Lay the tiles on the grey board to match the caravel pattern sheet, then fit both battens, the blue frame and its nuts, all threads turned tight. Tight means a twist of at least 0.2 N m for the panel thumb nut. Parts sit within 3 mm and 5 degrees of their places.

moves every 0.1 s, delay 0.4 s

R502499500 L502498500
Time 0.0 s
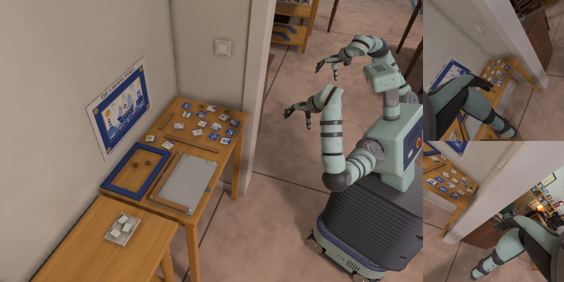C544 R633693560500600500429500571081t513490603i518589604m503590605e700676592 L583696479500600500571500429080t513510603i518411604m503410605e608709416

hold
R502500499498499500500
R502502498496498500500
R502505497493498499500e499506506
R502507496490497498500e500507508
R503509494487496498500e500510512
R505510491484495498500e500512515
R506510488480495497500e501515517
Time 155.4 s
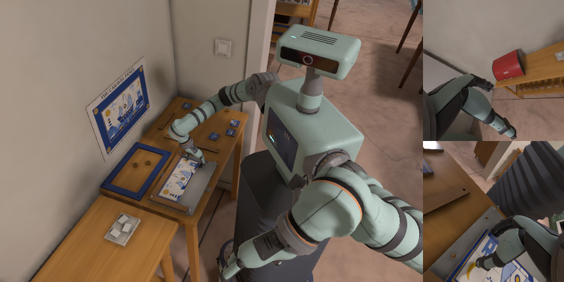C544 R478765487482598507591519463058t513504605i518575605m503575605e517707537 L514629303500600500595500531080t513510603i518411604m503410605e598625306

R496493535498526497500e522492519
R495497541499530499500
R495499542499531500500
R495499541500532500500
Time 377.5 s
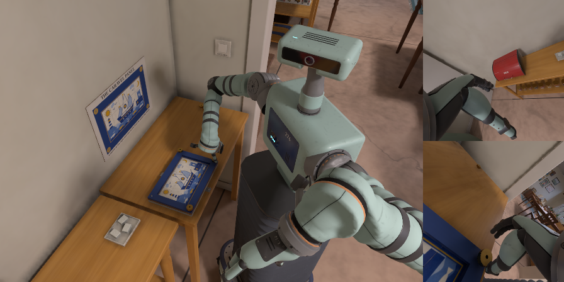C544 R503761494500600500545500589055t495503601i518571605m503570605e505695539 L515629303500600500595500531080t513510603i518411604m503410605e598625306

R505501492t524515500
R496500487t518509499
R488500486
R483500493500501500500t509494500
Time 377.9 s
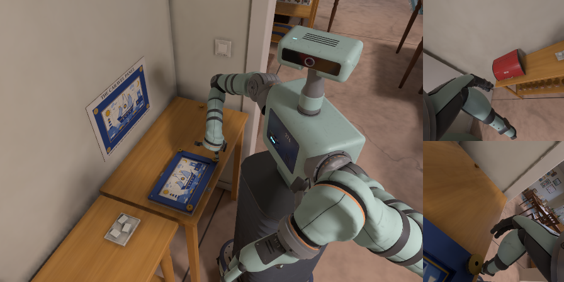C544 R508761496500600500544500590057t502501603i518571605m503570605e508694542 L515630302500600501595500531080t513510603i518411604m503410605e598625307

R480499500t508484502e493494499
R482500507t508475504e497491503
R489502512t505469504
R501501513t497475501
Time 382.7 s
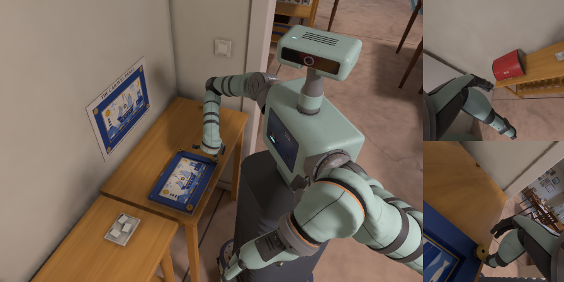C544 R505761492500600500545500589046t501512603i518571605m503570605e502695537 L515629303500600500595500531080t513510603i518411604m503410605e598626307

R519500505t508516501
R518499494t499518500e500508495
R510499486t492516500
R502499483t485513500
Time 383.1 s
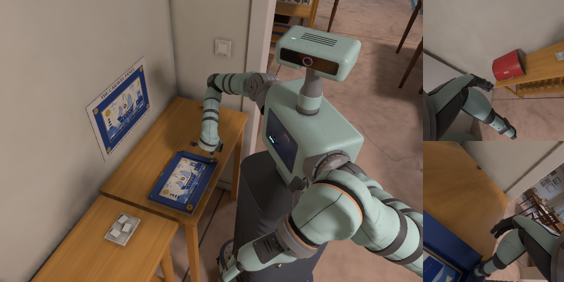C544 R503761496499600500545501589064t515494604i518571605m503570605e505692541 L514630302500600500595500531080t513510603i518411604m503410605e598625306

R495499487t481509501
R491499493t478503501
R491500502t478500501
R494500510t481498500
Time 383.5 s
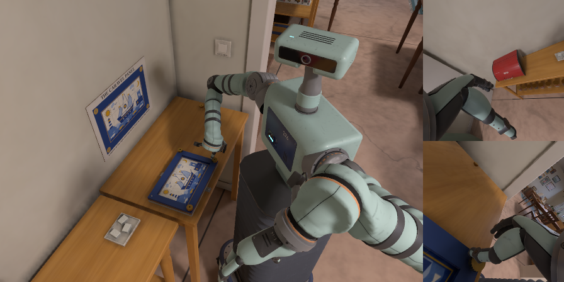C544 R507761494499600500547501589048t533510603i518571605m503570605e505694540 L514629304500600500595500531080t513510603i518411604m503410605e598626306

R501499515t483498499
R509499516t486501499
R517500509
R521500500
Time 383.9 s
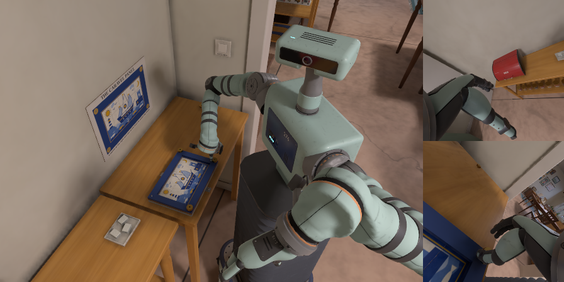C544 R502761493499600500546501589045t517513604i518571605m503570605e503694538 L514629303500600500595500531080t513510603i518411604m503410605e598626306

R519499490t483508498
R512499482t482502498
R498499483t497497500e489509485
R488499488t508495501e492505489
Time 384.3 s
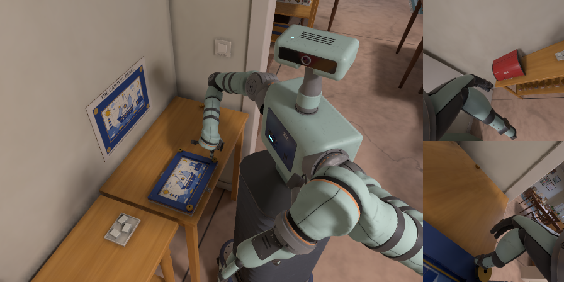C544 R504761498499600499546501589053t517505604i518571605m503570605e506692542 L514629304500600500595500531080t513510603i518411604m503410605e598626306

R485499498t510495502e496500496
R486500506t508497501
R491500514t508499501
R498499518t510503501
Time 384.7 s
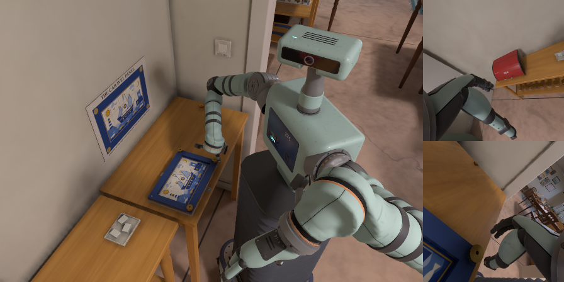C544 R507761492499600500546500589046t503512603i518571605m503570605e504695538 L515629303500600500595500531080t513510603i518411604m503410605e598625307

R507499517t508508501
R515499512t504511500
R518499502t499512500
R517499491t496510500
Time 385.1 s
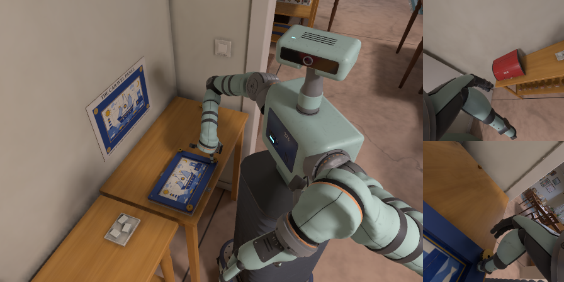C544 R502761494500600500545500589058t510500604i518571605m503570605e504694538 L514629303500600500595500531080t513510603i518411604m503410605e598625306

R509499484t491506500
R499499483t489498500
R490500487t490491501
R484500492t491483501
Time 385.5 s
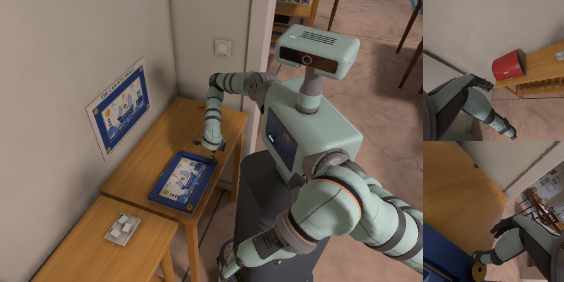C544 R507761497499600500546501589046t524512604i518571605m503570605e507693542 L514629304500600500595500531080t513510603i518411604m503410605e598625306

R483499490t497477502
R484499486t502473502
R490500490t506478501e493505490
Rt505495501e499503497
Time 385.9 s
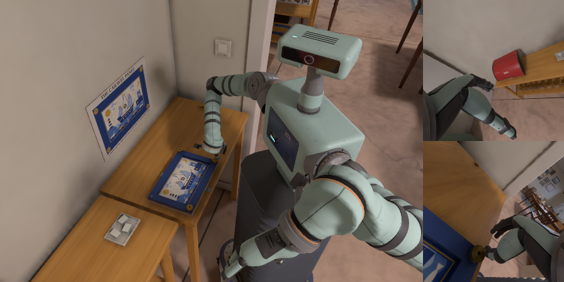C544 R507761492500600500546500589030t509528601i518571605m503570605e503695538 L515629304500600500595500531080t513510603i518411604m503410605e598625307

R501498501500500500500t505504501
Rt503507501
R502499501
hold
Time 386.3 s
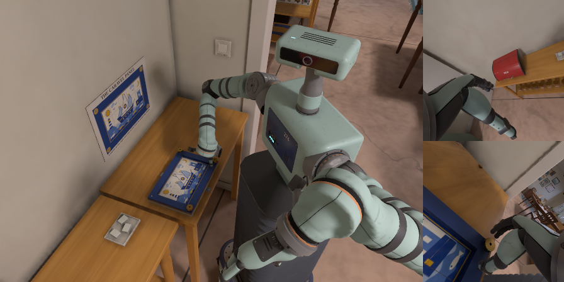C544 R501761488500600500545500589057t509501604i518571605m503570605e499696533 L514630303500600500595500531080t513510603i518411604m503410605e598626306

hold
Rt500501500
R500499500
R500499500
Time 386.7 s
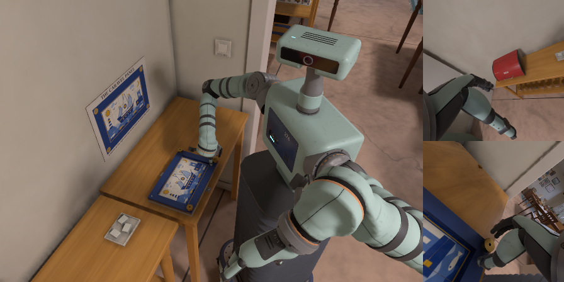C544 R502761488500600500545500589051t512507605i518571605m503570605e499696533 L515629304500600500595500531080t513510603i518411604m503410605e598626306

hold
hold
hold
R501501501t500504500i500494501m500495500
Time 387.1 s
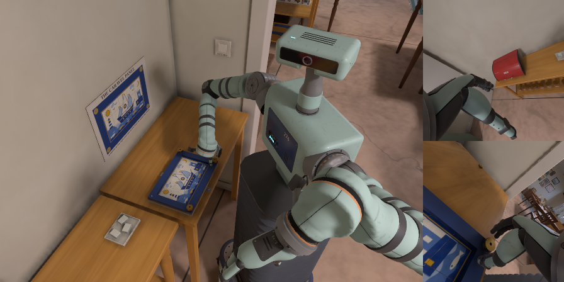C544 R501761488500600500545500589050t512508605i518571605m503570605e499696533 L514629303500600500595500531080t513510603i518411604m503410605e598626307

R502502501
R502501501t500504500m500495500
Rt500504500i500496500m500496500
Rt500504500
Rt500500499m500499500
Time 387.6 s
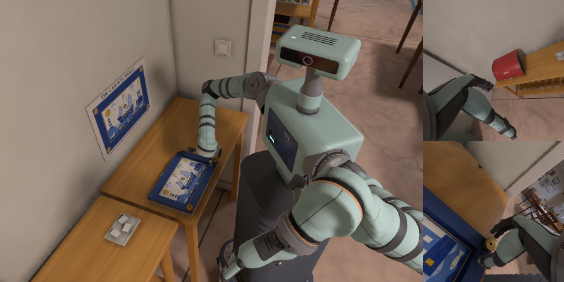C544 R501762488500600500545500589048t512508605i518570605m503569605e499696533 L514629303500600500595500531080t513510603i518411604m503410605e598626306

Rt500506499i499495499m500497499
Rt500502500i500500499m500500499
R501498501i500501500m500501500
hold
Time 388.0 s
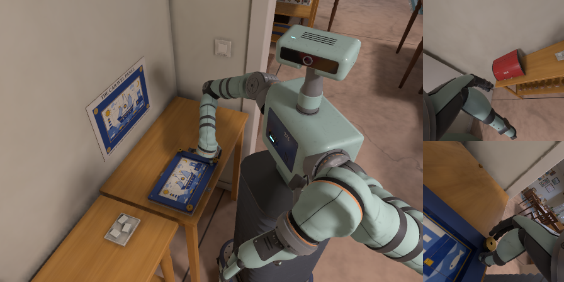C544 R502762488500600500545500589037t513514605i518563606m503563605e499697533 L514629303500600500595500531080t513510603i518411604m503410605e598626307

hold
R501499501
hold
hold
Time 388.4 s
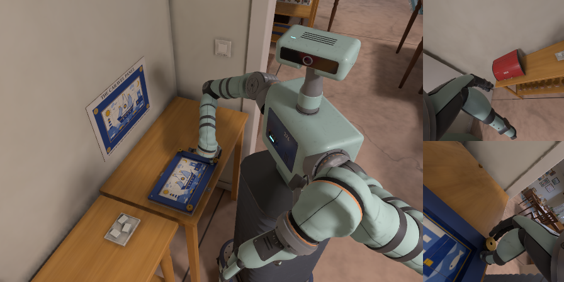C544 R502762488500600500545500589034t513516604i518562605m503563605e499696533 L514629303500600500595500531080t513510603i518411604m503410605e598626307

Rt500505500i500495500m500495500
hold
Rt500505500i500494500m500495500
Rt500504500i500494500m500495500
Rt500499500i500494500m500495500
Rt500499500i500494500m500495500
Ri500499500m500495500
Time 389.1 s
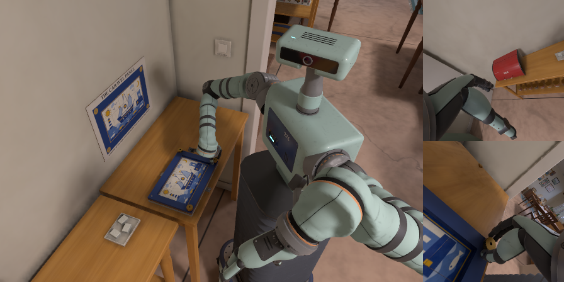C544 R502762488500600500545500589027t513519605i518559606m503559605e500696533 L514629303500600500595500531080t513510603i518411604m503410605e598626307

Rm500495500
Rm500497500
Rt500506499i500494499m500499499
Rt501510498i499492498m500498498
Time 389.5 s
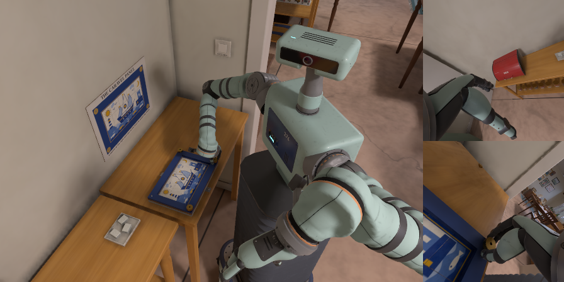C544 R502762488500600500545500589022t513519605i518553606m503554605e499696533 L514629303500600500595500531080t513510603i518411604m503410605e598626307

hold
R501499500500511500500t500508498
R501499500500532500500i500493498
R502498500500546500500e512497513
R502498500500550500500
R502499501499550500500t502509498i499492497m500497499
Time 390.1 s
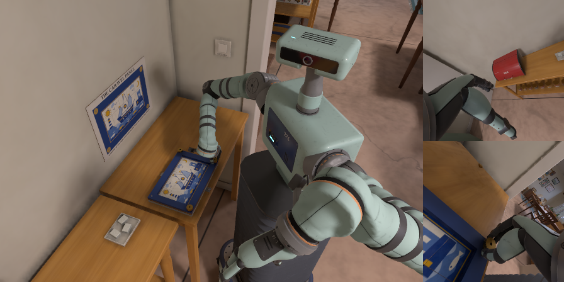C544 R502762488500600500547500588019t513521604i518553606m503552605e500696533 L514629303500600500595500531080t513510603i518411604m503410605e598626307

R501499500499550501500t503510498i499492497
R501498500500550500500t503511498e526493521
R501498500500550500500t504509498i499493498
R500499500499550501500t504510498i499492498
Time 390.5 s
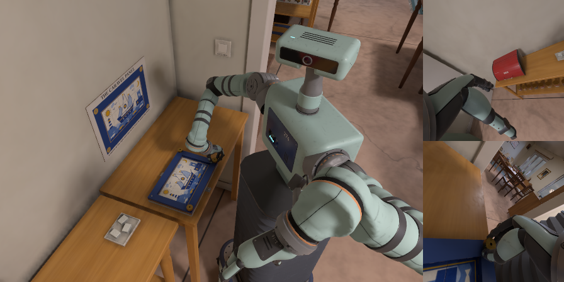C544 R502762488500600501592500539018t511521604i518552606m503552605e504695538 L514629303500600500595500531080t513510603i518411604m503410605e598626306

R500499500499550501500t505511498
R500498500500539500500m501496499
R499498500500518500500
R499499499t504509498i499492497m501494498
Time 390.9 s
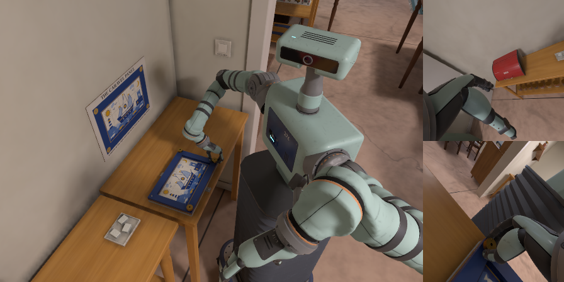C544 R502762488500600501593500464018t510521604i518552605m503552605e514692547 L514629304500600500595500531080t513510603i518411604m503410605e598625306

R499499499499500501500
hold
hold
Rt502505499i499496499m500497499
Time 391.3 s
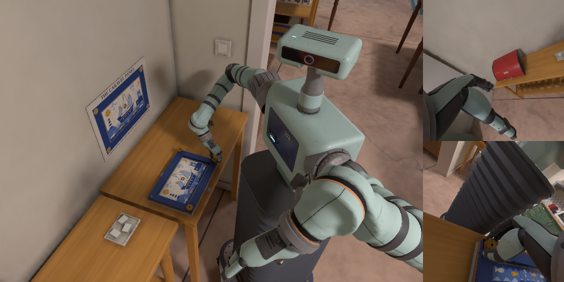C544 R502762488500600501568500427018t512522604i518551606m504554606e525687553 L515629304500600500595500531080t513510603i518411604m503410605e598625306

Rt499500500i500499500m500499500
Rt500499500i500501500m500501500
Rt500498500i500501500m500502500
Rt500498500i500502500m500502500
Rt500497500i500502500m500503500
Rt501493500i499510499m500508499
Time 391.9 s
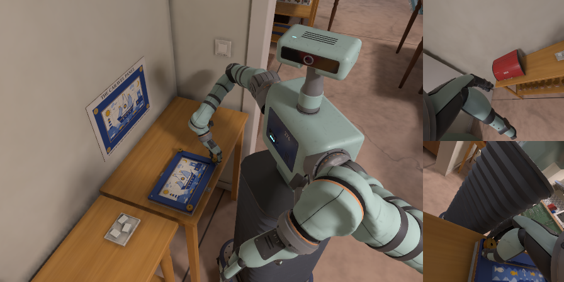C544 R502762488500600500568500427020t512521604i519553606m504554606e525687553 L515629304500600500595500531080t513510603i518411604m503410605e598625306

Rt501496500i499511499
Ri499507499
Ri500501500m500501500
Ri500499500
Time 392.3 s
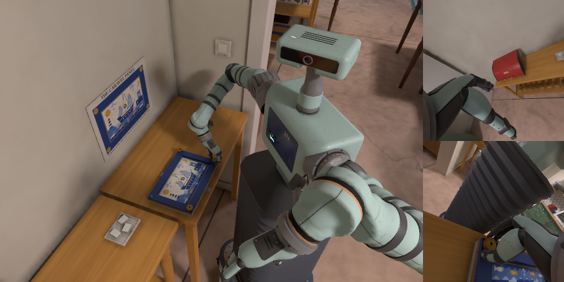C544 R502762488500600500568500427026t512519604i519556606m504558606e525687553 L514629303500600500595500531080t513510603i518411604m503410605e598625306

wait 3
Rt500505500i500495500m500495500
hold
Rt500505500i500495500m500495500
Rt500504500i500495500m500495500
Rt500504500i500495500m500495500
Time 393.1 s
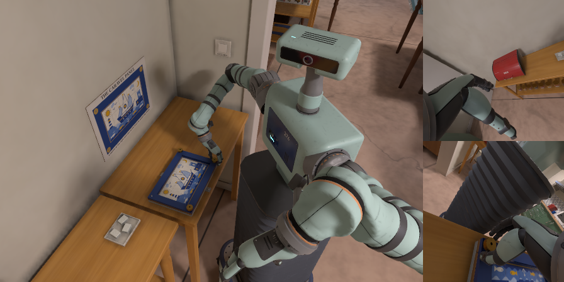C544 R502762487500600500568500427036t513515604i518563605m504563605e525687553 L514629303500600500595500531080t513510603i518411604m503410605e598625306

Rt500504500i500495500m500495500
Rt500499500i500495500m500495500
Rt500506499i500497499m500498499
Rt502518495i499491497m500495498
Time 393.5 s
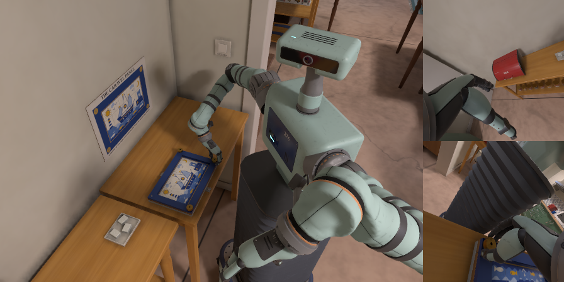C544 R502762488500600500568500427023t513521605i518556605m504556605e525687553 L514629303500600500595500531080t513510603i518411604m503410605e598625306

Rt503528490i499485494m500492496
R501499500500513500500t503529488i499483493m500491496
R501499499500536499500t503529488i499481493m500489496e527495510
R500499499500551499500
R500499499501556500500t507529488i498483493m500489495e544493511
R499499499501557501500t510529488m501488495
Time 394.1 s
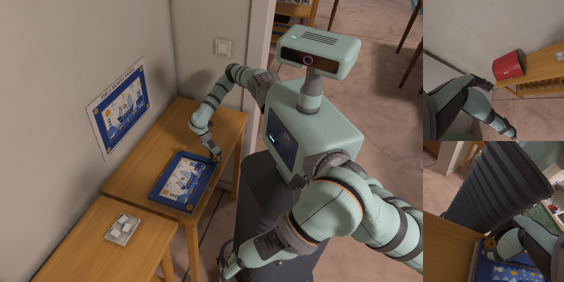C544 R502762488500600500568500427017t513523604i518553605m504553605e525687553 L514629303500600500595500531080t513510603i518411604m503410605e598625306

R499499498500557501500t514528488e566519495
R498499499499545501500
R498499501500523501500t517529488m500487495
R499499501
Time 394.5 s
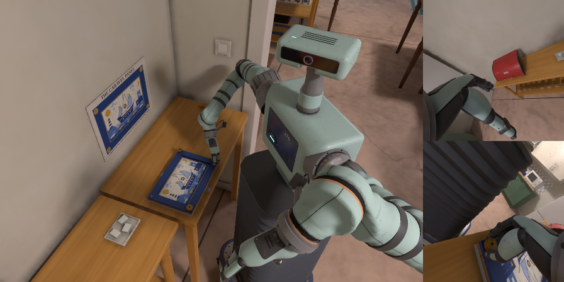C544 R502762487501600501509501400015t505525604i520551605m503554606e539684558 L515629304500600500595500531080t513510603i518411604m503410605e598625307

Rt519528488i497483493
hold
Rt510515496i499491497m500495498
Rt498501499i502497499m500501500
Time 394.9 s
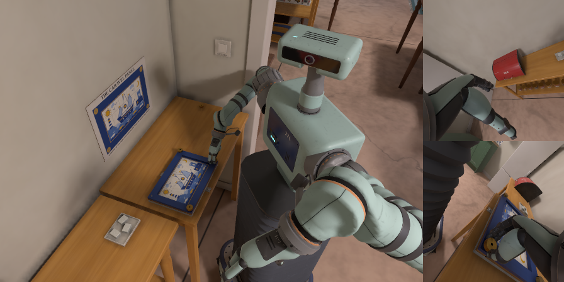C544 R502762487501600500449500414014t503526603i519551605m504553605e561692554 L515629303500600500595500531080t513510603i518411604m503410605e598625306

Rt498500499i502499499m500502500
Rt498499500i501500500m500502500
Rt500499500i501501500m500502500
Rt500498500i501501500m500502500
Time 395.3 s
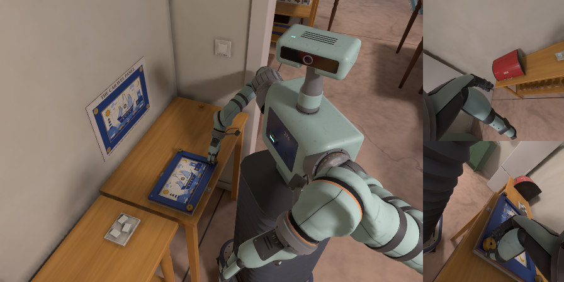C544 R502762487501600500449501414016t506524604i516553605m504552605e561692554 L514629303500600500595500531080t513510603i518411604m503410605e598625306

Rt504493501i500508500m500508500
Rt506493501i499510500
Rt507495501i499507500
Ri499502500
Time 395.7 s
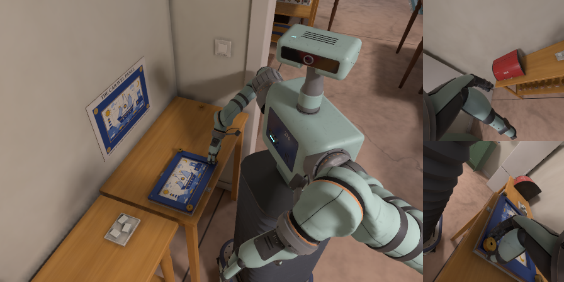C544 R502762487501600500448501414020t503522603i519555605m504555606e561692554 L515629303500600500595500531080t513510603i518411604m503410605e598625306

Rt504499500
hold
R500499500500489500500
R501499500499471500500
